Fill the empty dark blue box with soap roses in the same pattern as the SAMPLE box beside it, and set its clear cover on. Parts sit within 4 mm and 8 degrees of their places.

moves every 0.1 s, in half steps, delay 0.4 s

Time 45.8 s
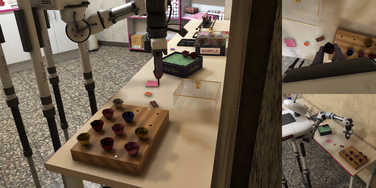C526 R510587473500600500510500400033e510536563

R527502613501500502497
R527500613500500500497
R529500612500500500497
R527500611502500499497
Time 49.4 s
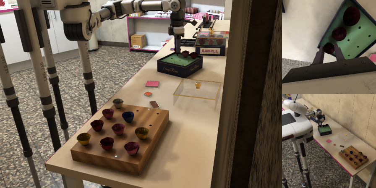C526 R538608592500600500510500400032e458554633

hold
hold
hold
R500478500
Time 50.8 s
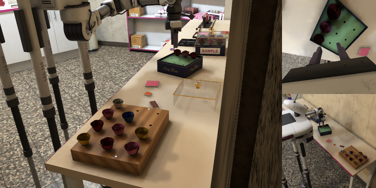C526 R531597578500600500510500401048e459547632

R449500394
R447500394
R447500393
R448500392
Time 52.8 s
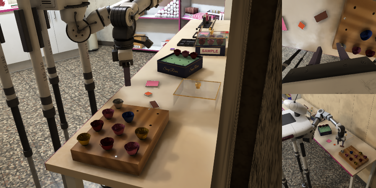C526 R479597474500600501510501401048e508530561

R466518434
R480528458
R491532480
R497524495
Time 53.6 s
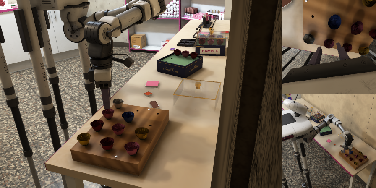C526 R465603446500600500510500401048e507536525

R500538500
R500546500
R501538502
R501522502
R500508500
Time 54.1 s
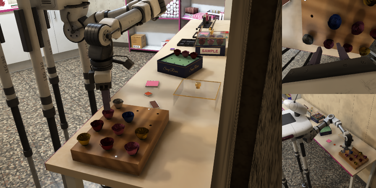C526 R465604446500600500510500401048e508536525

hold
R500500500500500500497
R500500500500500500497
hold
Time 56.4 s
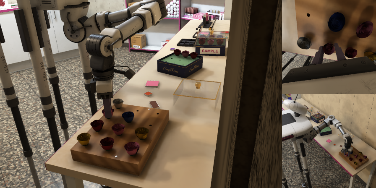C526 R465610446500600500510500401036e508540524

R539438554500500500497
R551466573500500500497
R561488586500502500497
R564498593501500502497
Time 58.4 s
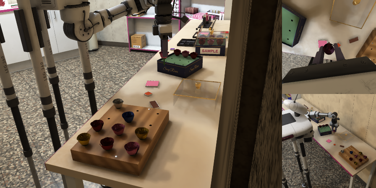C526 R518587522500600500509500400032e493544606

R568500596502500499497
R567500594502498499497
R561500586502498499497
R550502572500500500497
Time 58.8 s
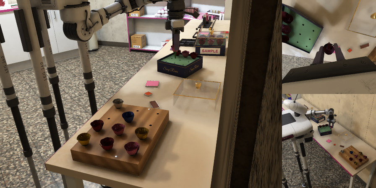C526 R534587545499600499509500400032e482542617

R536510552499500498497
R522522532501500497497
R511524515502500499497
R504514505500500500497
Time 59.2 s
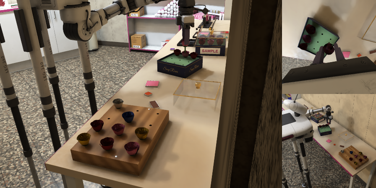C526 R545587561499600500510500400032e479544619

R500504500500500500497
R500498500500500500497
R500498500502500499497
R500510500500500500497
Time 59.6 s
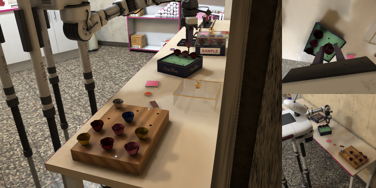C526 R549591567500600500510500400032e479546620

R500532500500500500497
R503548501500500500497
R503554501500500500497
R500550500500500500497
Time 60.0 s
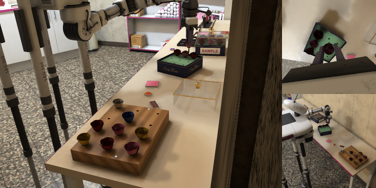C526 R549591567500600500509500400032e479546620

R500544500500500500497
R500538500500500500497
R501534502500500500497
R500526500500500500516
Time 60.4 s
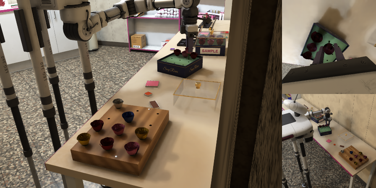C526 R550600567500600500509500400032e479550621

R500514500
hold
hold
hold
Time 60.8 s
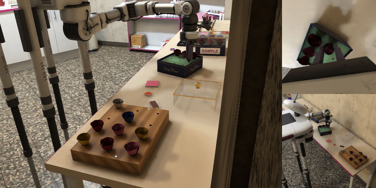C526 R550608567500600500509500400032e479554622

hold
hold
hold
R500476500
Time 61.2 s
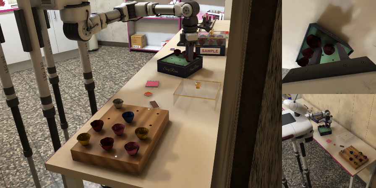C526 R550609567500600500509500400048e479555622

R498454496
R489440487
R479446475
R465462455
R455484437
R440496420500500500500
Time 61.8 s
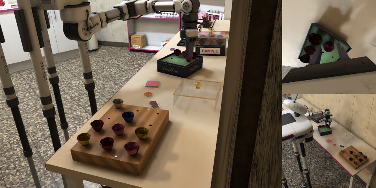C526 R549603566500600500509500400048e479553621

R433500410
R430500405
R429500403
R428500404
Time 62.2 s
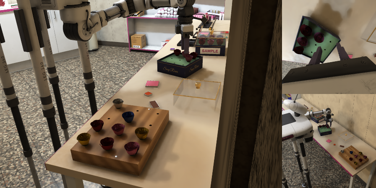C526 R542597556500600500509500400048e479548621

R428500404
R428500404
R428500406
R428502406
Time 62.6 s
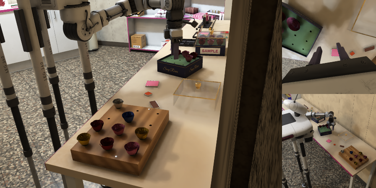C526 R527597537500600500510500400048e483546617

R428500404
R428500404
R428500404
R428500404
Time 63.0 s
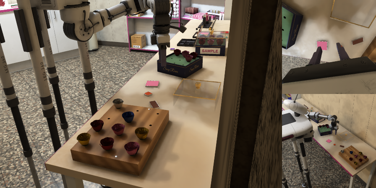C526 R512597518500600500510500400048e492543607

R428500404
R428500404
R428500404
R431500407
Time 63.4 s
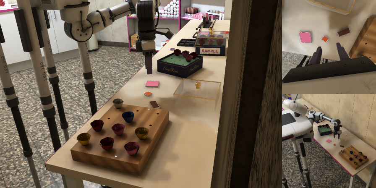C526 R498597499500600500510500400048e502539591

R434502412
R441508424
R454516440
R472528465
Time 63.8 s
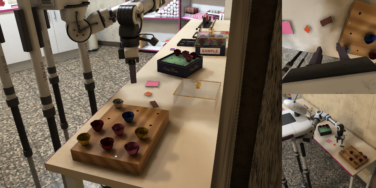C526 R483597479500600501510501400048e509536568

R487532482
R497524493
hold
hold
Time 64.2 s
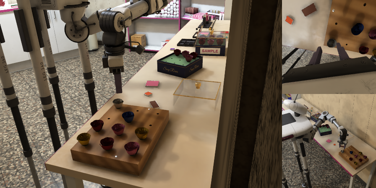C526 R472599465500600501510501400048e511534548

hold
hold
R500520500
R500540500
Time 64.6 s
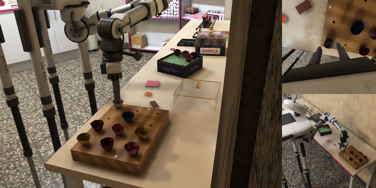C526 R471603463500600500510500400048e511536544

R498548501
R497538499
R497522499
hold
hold
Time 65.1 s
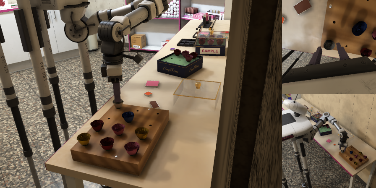C526 R471608463500600500510500400048e512539543

R500500500500500500497
R500500500500500500497
R500500500500500500497
R500500500500500500497
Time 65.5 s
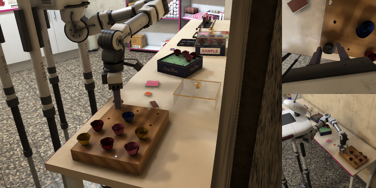C526 R471612463500600500510500400048e512540543

hold
R500500500500500500497
hold
R500500500500500500497
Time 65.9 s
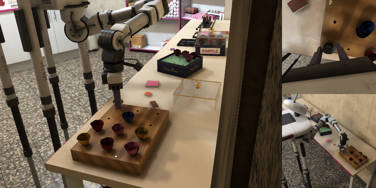C526 R471612463500600500510500400042e512540543

hold
R500500500500500500497
R500500500500500500497
R500500500500500500497
R500500500500500500497
R500500500500500500497
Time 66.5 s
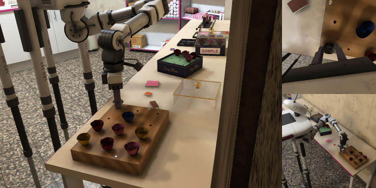C526 R471612463500600500510500400037e512540543

R500496500500500500497
R500478500500500500497
R500452500500500500497
R501426502500500500497
R503410505500500500497
R512410521500500500497
R523422540500500500497
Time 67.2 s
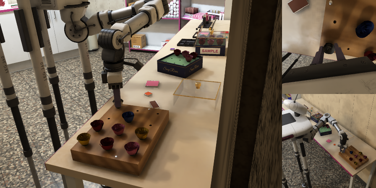C526 R471611463500600500510500400034e512539543

R538448562500500500497
R549474579500500500497
R556494591500500500497
R559500596502500499497
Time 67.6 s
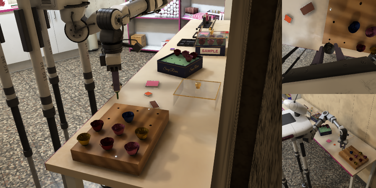C526 R472594465500600500509500400033e510532547

R561500600502500499497
R561500600502500499497
R563502600500500500497
R563500599500500500497
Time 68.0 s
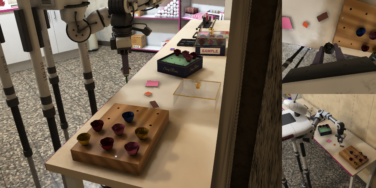C526 R483587482500600499510499400033e507533572

R561500600503500501497
R561500600503500501497
R561500600502500499497e438508583
R561500600502500499497e432488575
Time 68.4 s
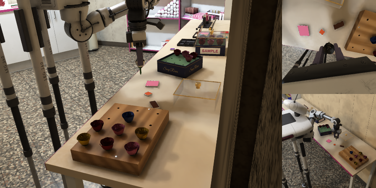C526 R494587500500600499509499400032e502537589

R561500600502500499497e434494567
R561500600500500500497e443512556
R561500600500500500497e443500547
R561500600500500500497e443482538
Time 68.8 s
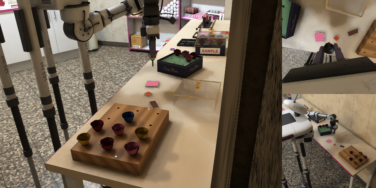C526 R506587520500600500509500400032e491543608

R560498598502500499497e451486532
R560500598502498499497
R560500598502498499497
R558502594500500500497
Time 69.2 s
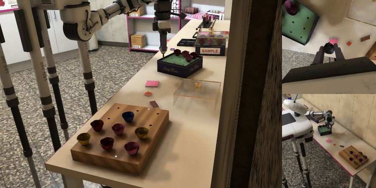C526 R518587540499600500509500400032e478543620

R549502579500500500497
R538504562502500499497
R525514539501500497497
R515524522499500498497
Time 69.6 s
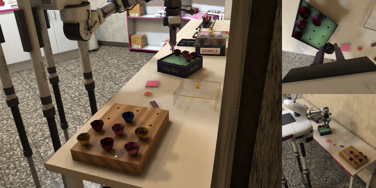C526 R531587560500600500510500400032e470542625

R507520510500500500497
R502508504502500499497
R500500500502500499497
R499500498500500500497
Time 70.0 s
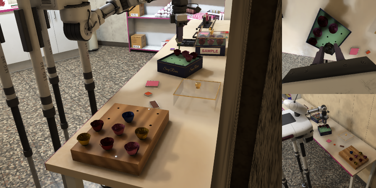C526 R539588573500600500510500400032e468544627

R499504498500500500497
R499520498500500500497
R500540500500500500497
R502552499500500500497
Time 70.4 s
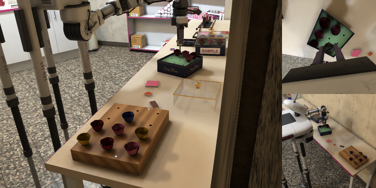C526 R540591575500600500510500400032e468546628

R502554499500500500497
R500548500500500500497
R500544500500500500497
R500538500500500500497
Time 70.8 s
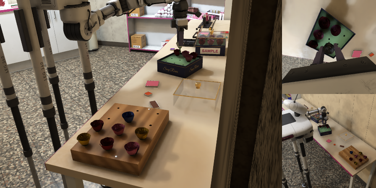C526 R539595575500600500509500400032e468548628

R500532500500500500516
R500518500
hold
R500500500
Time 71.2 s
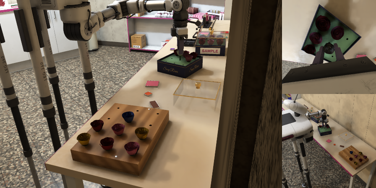C526 R540605575500600500509500400032e468553628

hold
hold
R500476500
R499454498
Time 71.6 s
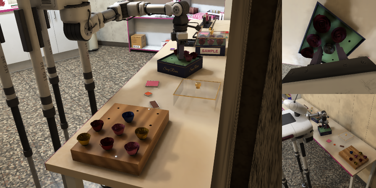C526 R540609574500600500509500400048e468555629

R493440486
R487444468
R477464447
R470484428
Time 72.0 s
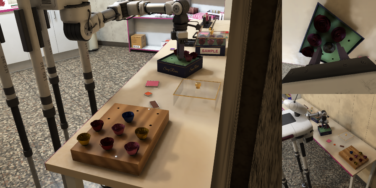C526 R540605574500600500509500400048e468553628

R463498409
R459500395
R454500389
R454500389
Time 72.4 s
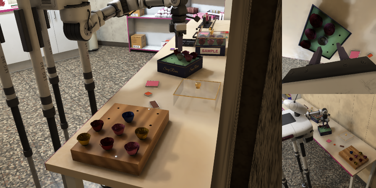C526 R536597567500600500509500400048e469548627

R454500389
R454500389
R454500389
R455500391
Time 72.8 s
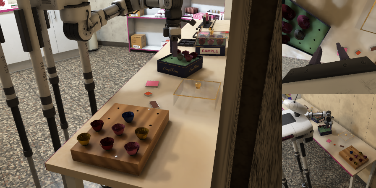C526 R528597546500600500510500400048e477546622

R454500389
R454500389
R454500389
R455500391
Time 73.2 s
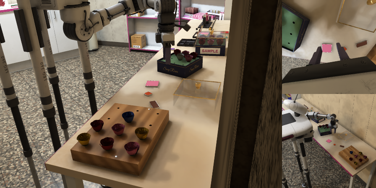C526 R518597524500600501510501400048e489543611

R454500389
R452500390
R452500390
R454500389
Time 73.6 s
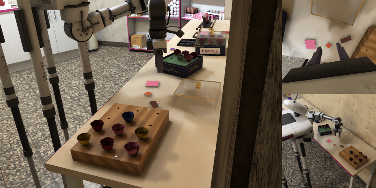C526 R509597501500600501510501400048e501540593

R454500389
R454498389
R453498392
R453500392
